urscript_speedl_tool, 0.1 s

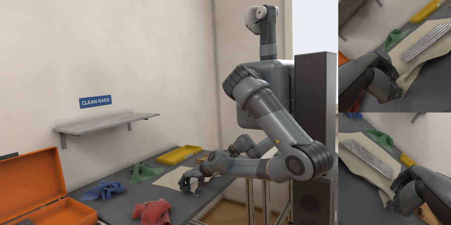R 217 482 1154, -17 98 15, -76 -22 61, 27, tips 17 27 123, 26 70 124, 6 70 124, -15 70 121. L 65 482 964, -17 98 14, 76 22 -61, 27, tips 17 -27 123, 26 -70 124, 6 -71 124, -15 -70 121. Base. Camera 502, -1 13 99, 100 8 0

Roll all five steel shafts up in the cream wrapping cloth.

speedl(in_tool([0.005, -0.026, -0.005, 0.00, 0.00, 0.00]), a=5) # right
rq_move(166) # right
set_thumb([-0.002, -0.012, -0.001]) # right
set_index([0.000, 0.000, 0.000]) # right
set_middle([0.000, 0.000, 0.000]) # right
set_ring([0.000, 0.000, 0.000]) # right
speedl(in_tool([0.003, 0.028, -0.005, 0.00, 0.00, 0.00]), a=5) # left
rq_move(163) # left
set_thumb([-0.006, 0.017, -0.001]) # left
set_index([0.000, 0.000, 0.000]) # left
set_middle([0.000, 0.000, 0.000]) # left
set_ring([0.000, 0.000, 0.000]) # left
set_base([0.000, 0.000, 0.00])
